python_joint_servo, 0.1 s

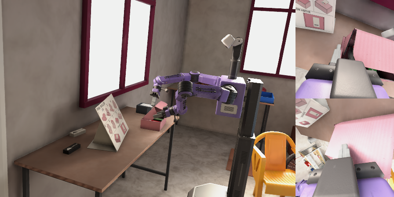R joints 94 19 76 63 -34 -71 53, 619 3 174, 1 55 -84, -1 -84 -55, 0. L joints 100 29 49 116 -143 -89 154, 568 110 118, 91 4 -42, 7 -99 7, 26. Torso joints 726. Base. Camera 127 2058 731, 25 -94 -23, -96 -27 9
right.servo_j([1.646, 0.328, 1.334, 1.092, -0.594, -1.231, 0.928])
right.gripper.move(0.000)
left.servo_j([1.741, 0.506, 0.856, 2.020, -2.488, -1.552, 2.684])
left.gripper.move(0.026)
torso.move(0.726)
base.move(0.000, 0.000, 0.000)

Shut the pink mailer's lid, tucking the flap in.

right.servo_j([1.646, 0.329, 1.330, 1.100, -0.598, -1.225, 0.932])
left.servo_j([1.828, 0.585, 0.825, 2.190, -2.431, -1.520, 2.595])
